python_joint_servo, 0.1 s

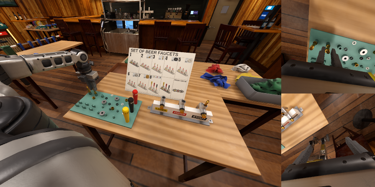R joints 118 61 -89 107 112 -111 50, 377 -281 311, 0 0 -100, 0 -100 0, 110. L joints 87 94 -97 88 90 -80 13, 327 571 76, 0 0 -100, 32 -95 0, 20. Torso joints 461. Base. Head 34 42. Camera 109 47 461, 61 42 -67, 57 -82 0
right.servo_j([2.065, 1.071, -1.546, 1.870, 1.951, -1.930, 0.872])
right.gripper.move(0.110)
left.servo_j([1.525, 1.649, -1.691, 1.543, 1.578, -1.403, 0.218])
left.gripper.move(0.020)
torso.move(0.461)
base.move(0.000, 0.000, 0.000)
head.move(0.602, 0.735)

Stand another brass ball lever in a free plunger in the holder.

left.gripper.move(0.000)
head.move(0.600, 0.733)
